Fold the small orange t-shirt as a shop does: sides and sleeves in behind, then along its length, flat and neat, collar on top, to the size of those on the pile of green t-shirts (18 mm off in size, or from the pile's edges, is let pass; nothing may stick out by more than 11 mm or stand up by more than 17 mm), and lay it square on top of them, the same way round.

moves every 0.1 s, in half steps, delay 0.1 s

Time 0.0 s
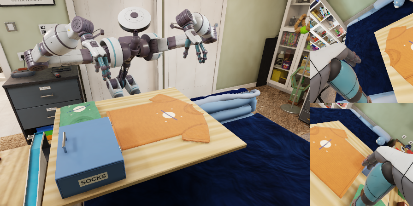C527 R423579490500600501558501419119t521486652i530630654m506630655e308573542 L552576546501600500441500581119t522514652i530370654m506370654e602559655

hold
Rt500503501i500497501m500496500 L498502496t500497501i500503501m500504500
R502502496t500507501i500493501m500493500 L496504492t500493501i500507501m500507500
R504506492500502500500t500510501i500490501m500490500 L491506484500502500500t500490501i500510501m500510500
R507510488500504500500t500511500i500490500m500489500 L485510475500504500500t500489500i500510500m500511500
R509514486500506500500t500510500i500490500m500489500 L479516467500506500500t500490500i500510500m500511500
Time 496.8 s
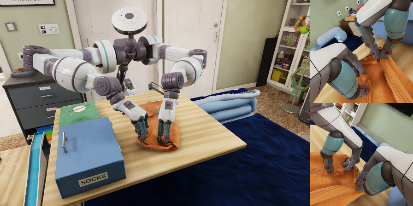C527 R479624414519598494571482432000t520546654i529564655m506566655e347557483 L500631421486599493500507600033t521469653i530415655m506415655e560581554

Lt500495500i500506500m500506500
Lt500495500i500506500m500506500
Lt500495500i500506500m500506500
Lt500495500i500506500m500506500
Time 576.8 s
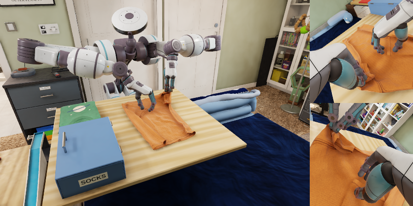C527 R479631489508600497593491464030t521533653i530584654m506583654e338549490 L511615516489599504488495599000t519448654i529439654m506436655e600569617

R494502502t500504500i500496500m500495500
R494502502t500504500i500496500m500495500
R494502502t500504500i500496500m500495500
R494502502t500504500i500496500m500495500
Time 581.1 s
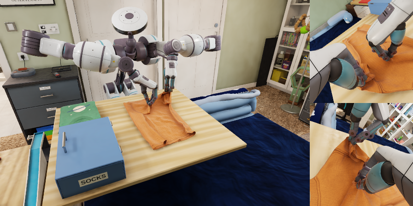C527 R483627499500600500599500486000t521551654i531566656m505561655e347540489 L511615516489599504488495599000t519448654i529439654m506436655e600568617

R510510504500496504500
R510510504502498504500
R510508504502498504500
R508508504500498504500
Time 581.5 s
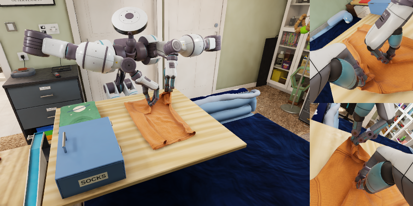C527 R485628500497600501599503488000t521551654i531566656m505561655e351540487 L511615516489599504488495599000t519448654i529439654m506436655e600568617

R508506504500498504500
R504504502500498502500
hold
hold
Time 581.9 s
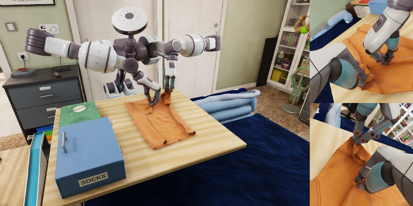C527 R486630500495600500599505490000t521551654i531566656m505561655e355538486 L511615516489599504488495599000t519448654i529439654m506436655e600568617

hold
Rt503529487
Rt502519492i498487494m502497497
Rt501499498i498503498m501511500
Rt500485500i499513499m501515500
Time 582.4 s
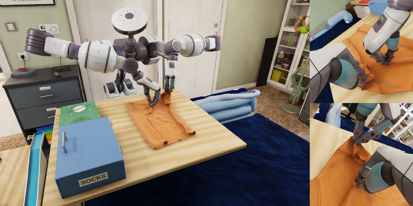C527 R486630500495600500599505490000t521551654i531566656m505561654e354539486 L511615516489599504488495599000t519448654i529439654m506436655e600568617

Rt500482500i499515499m500514499
Rt500484501m500512500
Rt500494500i500505500m500506500
Rt500499500m500503501
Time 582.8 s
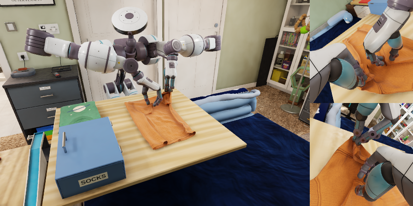C527 R486630500495600500599505490023t521536653i530581654m506578654e354539486 L511615516489599504488495599000t519448654i529439654m506436655e600568617

Rt500501500i500499500
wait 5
R500492500t500496500i500504500m500504500
R498482498
R498466496500500498500
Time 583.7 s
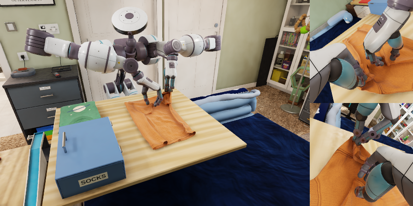C527 R486629500495600501599505490027t521534653i530582654m506582655e354538487 L511615516489599504488495599000t519448654i529439654m506436655e600568617

R498456494500502498500
R500456490500502498500
R505462482500500498500
R511470468500498498500
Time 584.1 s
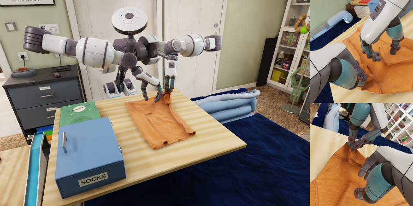C527 R486621499496600500599504489034t521531653i530585654m506585655e351536489 L511615516489599504488495599000t519448654i529439654m506436655e600568617

R518474453e506506494
R525478439500498498500e514508491
R529480427e521510487
R534484419e527508485
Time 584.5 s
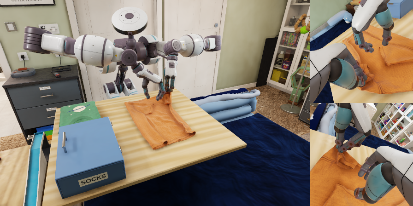C527 R490615490498600501600502491034t521531653i530585654m506585655e353537488 L511615516489599504488495599000t519448654i529439654m506436655e600569617

R534486417498498498500e531512483
R536490418e533516481
R534492419498498498500e535516482
R531498423500498498500
